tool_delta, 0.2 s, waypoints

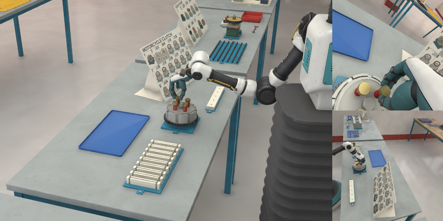R 61 924 1890, 0 100 -1, -79 0 62, 17, tips 15 29 124, 23 60 125, 7 61 126, -10 41 59, -21 40 53. Base. Camera 1054, 0 47 88, 100 -1 0

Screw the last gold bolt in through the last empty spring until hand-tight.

R499500501500499606486t502520493i498490496m499487494r499501497l500501498 B500500500
